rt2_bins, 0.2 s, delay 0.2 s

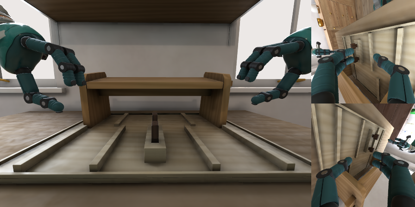R 459 -205 134, 4 79 -61, -29 59 75, 48, tips 0 -35 145, 12 31 147, -12 30 146. L 416 161 125, -13 -73 -67, 16 65 -75, 45, tips 0 33 145, 12 -29 146, -12 -29 147. Base. Head 0 8. Camera 184 0 136, 99 0 -14, 0 -100 0

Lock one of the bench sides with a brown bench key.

0 128 145 124 117 87 154 166 128 125 129 128 131 128 128 131 128 125 108 124 129 89 101 167 128 132 129 128 124 128 128 124 129 128 128 128 128 128
